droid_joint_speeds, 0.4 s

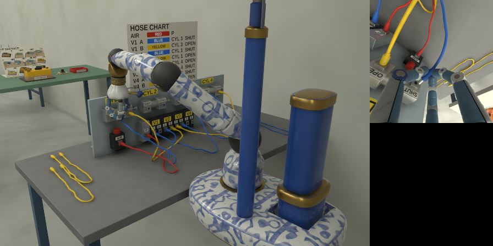R joints -56 48 -74 73 47 83 -109, 586 157 206, 12 -1 -99, -13 99 -2, 6, tips 0 -15 146, 5 7 144, -6 7 142. Torso joints 507. Base. Camera -556 893 647, 67 -66 -33, -70 -71 0

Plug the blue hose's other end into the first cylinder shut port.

[0.06, 0.04, 0.04, -0.05, 0.02, -0.01, 0.00, 1.00, 0.000, -0.013, 0.010, 0.019, 0.010, 0.020, -0.016, 0.011, 0.016, 0.000, 0.000, 0.000, 0.000]
